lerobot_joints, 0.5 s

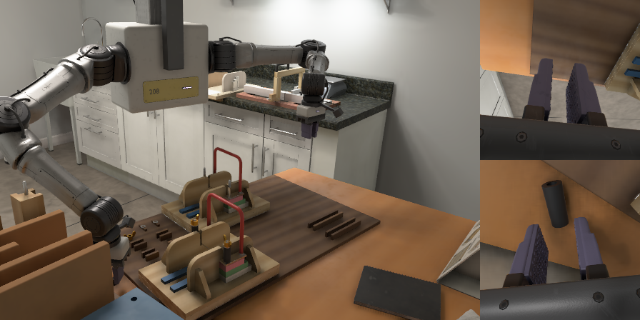R joints 69 57 -106 88 -96 57 -102, 474 -390 36, -6 6 -100, 70 71 0, 30. L joints 94 79 -105 127 84 -81 -126, 378 374 250, 0 0 -100, 9 -100 0, 18. Torso joints 533. Base. Camera 1378 -682 698, -74 56 -36, 60 80 3
{"right_j1.pos": 69.5, "right_j2.pos": 57.4, "right_j3.pos": -106.2, "right_j4.pos": 88.5, "right_j5.pos": -96.4, "right_j6.pos": 57.4, "right_j7.pos": -102.4, "right_grip.pos": 32, "left_j1.pos": 93.9, "left_j2.pos": 78.6, "left_j3.pos": -105.0, "left_j4.pos": 127.2, "left_j5.pos": 83.6, "left_j6.pos": -80.8, "left_j7.pos": -125.8, "left_grip.pos": 19, "t1.pos": 533.0, "forward.pos": 0.0, "left.pos": 0.0, "turn_left.pos": 0.0}

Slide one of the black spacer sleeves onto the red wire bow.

{"right_j1.pos": 67.4, "right_j2.pos": 55.8, "right_j3.pos": -106.3, "right_j4.pos": 85.9, "right_j5.pos": -96.6, "right_j6.pos": 55.5, "right_j7.pos": -103.1, "right_grip.pos": 32, "left_j1.pos": 93.9, "left_j2.pos": 78.6, "left_j3.pos": -105.0, "left_j4.pos": 127.2, "left_j5.pos": 83.6, "left_j6.pos": -80.8, "left_j7.pos": -125.8, "left_grip.pos": 19, "t1.pos": 533.1, "forward.pos": 0.0, "left.pos": 0.0, "turn_left.pos": 0.0}
